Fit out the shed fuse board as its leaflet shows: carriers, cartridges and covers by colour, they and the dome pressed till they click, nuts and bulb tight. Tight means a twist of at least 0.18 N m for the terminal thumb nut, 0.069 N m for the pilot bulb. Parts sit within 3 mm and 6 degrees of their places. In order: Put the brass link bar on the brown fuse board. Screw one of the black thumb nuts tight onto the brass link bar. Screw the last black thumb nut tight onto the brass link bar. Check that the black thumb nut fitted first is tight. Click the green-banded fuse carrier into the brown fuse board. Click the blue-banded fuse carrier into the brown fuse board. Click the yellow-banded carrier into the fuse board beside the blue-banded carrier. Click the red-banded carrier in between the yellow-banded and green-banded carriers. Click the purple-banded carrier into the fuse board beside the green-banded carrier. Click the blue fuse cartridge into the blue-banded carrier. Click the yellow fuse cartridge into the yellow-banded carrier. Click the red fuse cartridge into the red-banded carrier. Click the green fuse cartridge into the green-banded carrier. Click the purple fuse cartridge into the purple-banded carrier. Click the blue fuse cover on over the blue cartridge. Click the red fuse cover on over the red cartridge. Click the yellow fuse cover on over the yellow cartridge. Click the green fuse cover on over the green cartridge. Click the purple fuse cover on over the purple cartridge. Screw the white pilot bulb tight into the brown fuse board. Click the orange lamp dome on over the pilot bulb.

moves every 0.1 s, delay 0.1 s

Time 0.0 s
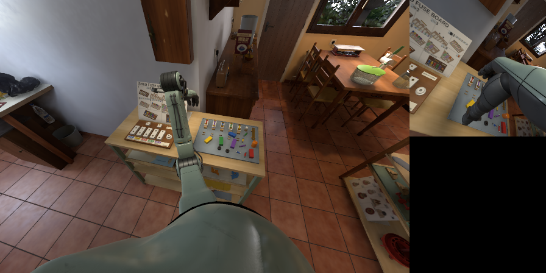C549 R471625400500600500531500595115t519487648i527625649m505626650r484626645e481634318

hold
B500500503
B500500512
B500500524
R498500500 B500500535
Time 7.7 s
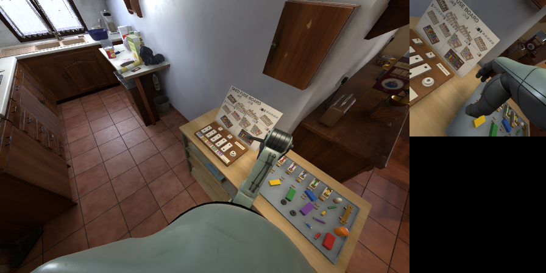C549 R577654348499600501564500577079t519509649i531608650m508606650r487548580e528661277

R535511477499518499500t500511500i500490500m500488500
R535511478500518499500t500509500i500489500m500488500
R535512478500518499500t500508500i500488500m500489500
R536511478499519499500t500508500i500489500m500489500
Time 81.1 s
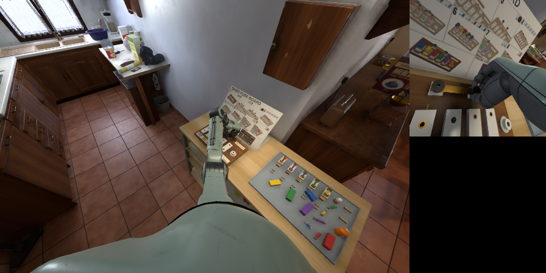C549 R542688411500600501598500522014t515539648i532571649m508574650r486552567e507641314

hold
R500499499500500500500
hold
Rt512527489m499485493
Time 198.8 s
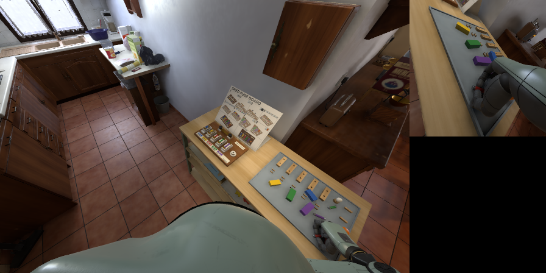C549 R628701265500600500522500598000t523540628i525567630m508553584r487549574e543662239

R500498500m500500496r500501497
R500494500t500504499m500500496r500501497
R500488500i501496499m500500497r500501497
R500482500m500501497r500501497
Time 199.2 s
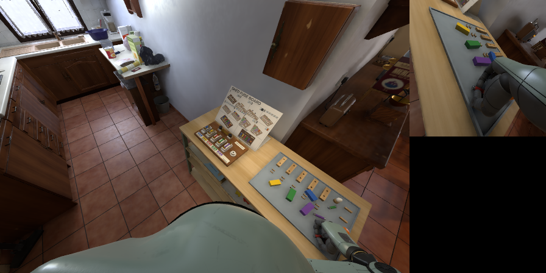C549 R628700265500600500522500598000t523540628i525567630m508553579r487549571e543662239

R495480507500499500500
R485481520500497500500
R475486533500496500500t500505499i501495498r499502499
R469492540500495500500
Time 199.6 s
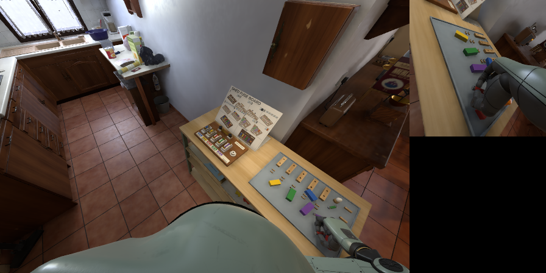C549 R624691271501600500519500598000t523540628i525566631m508554576r487550568e541663242

R467496543500494501500
R467497543500494501500
R467497542501494501500
R467497542501494501500
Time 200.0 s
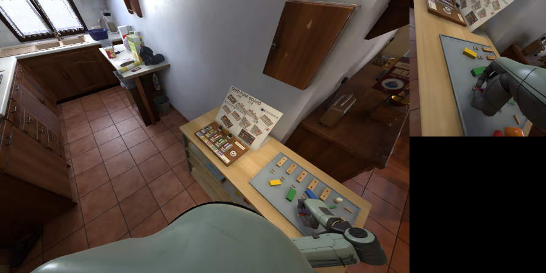C549 R609689289500600499511501599000t523541629i525566631m508554576r486552567e532666247

R467497543501494500500
R467497543501494500500
R467497543501494501500
R468497543501494501500
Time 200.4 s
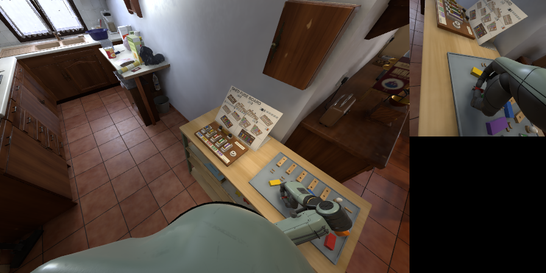C549 R595688308501600499501501600000t523541629i525566631m508554576r486552567e526668252

R468497543501494500500
R467497543501495500500
R467497543501495501500
R467497543501494501500
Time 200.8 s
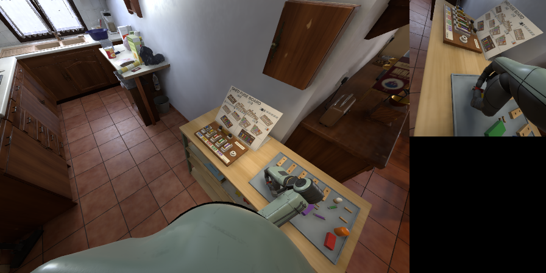C549 R580686327501600499493501600000t523541629i525566631m508554576r486552567e523668257

R468497543501494500500
R468497544501494500500
R467496544501494501500
R467496544501494501500
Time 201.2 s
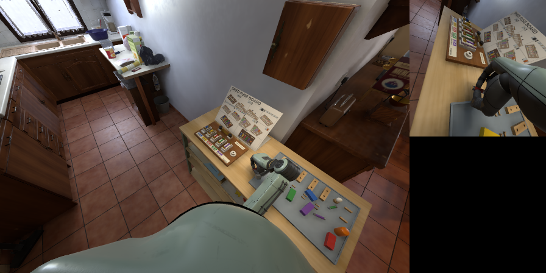C549 R565685346500600499484501599000t523541629i525566631m508554576r486552567e522667264

R468496544501494500500
R468497543501494500500
R468497543501495500500
R468497543501495500500
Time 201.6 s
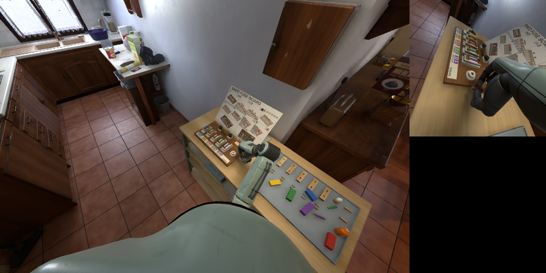C549 R551684365500600499475501597000t523541629i525566631m508554576r486552567e521664274

R467496544501494501500
R467496544501494501500
R468496544502494500500
R468497543502494500500
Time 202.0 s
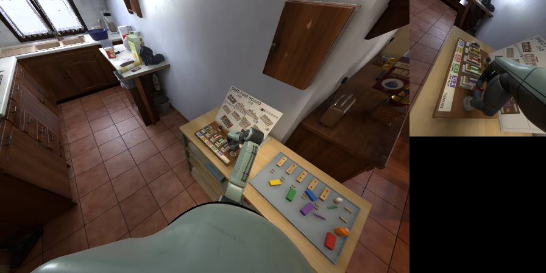C549 R536682384500600499466501594000t523541629i525566631m508554576r486552567e520659287

R468497544501495500500
R468498544501495500500
R472501538501495500500
R480508527501496500500
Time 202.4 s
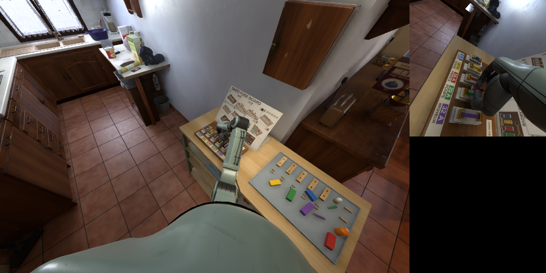C549 R523681401500600499459501591000t523541629i525566631m508554576r486552567e518653298

R489509516
hold
hold
hold
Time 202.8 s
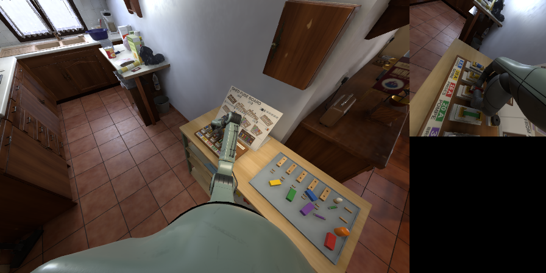C549 R517684408500600499456501590000t523541629i525566631m508554576r486552567e516650303

hold
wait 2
R500500500
hold
hold
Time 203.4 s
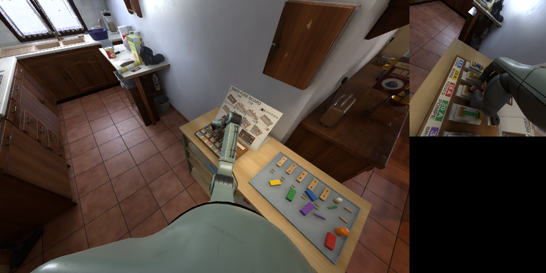C549 R517684408500600500456500590000t523541629i525566631m508554576r486552567e516650303

R501504501
R501508502
R501507502
R500505502
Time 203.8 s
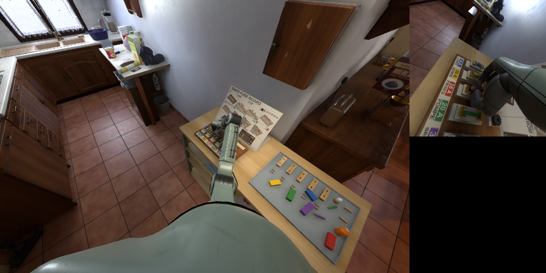C549 R518687409500600500456500590000t523541629i525566631m508554576r486552567e516650303

R499503501
R497502499
R498502497
R499502497
